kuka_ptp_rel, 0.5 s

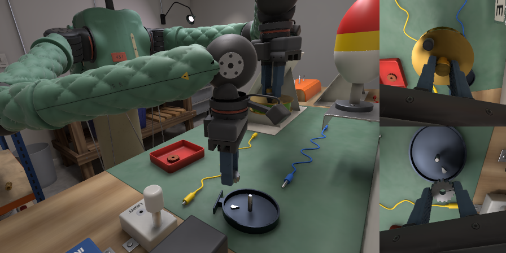R joints 71 34 -66 79 72 -99 17, 927 -216 938, -1 1 -100, 40 -92 -1, 36. L joints 88 19 -81 77 86 -98 129, 902 -18 1059, 0 0 -100, 95 -32 0, 23. Torso joints 674. Base. Camera 1154 -508 1174, -71 62 -34, 67 73 -8

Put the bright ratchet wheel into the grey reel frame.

R: PTP_REL {A1 0.34, A2 -3.06, A3 -1.39, A4 -5.65, A5 -0.86, A6 2.27, A7 -2.13}
R: GRIP(26.0)
L: PTP_REL {A1 0.01, A2 -0.01, A3 -0.02, A4 0.17, A5 -0.04, A6 -0.01, A7 0.17}
L: GRIP(0.0)
SET_base({forward 0.0, left -0.1, turn_left -0.05})
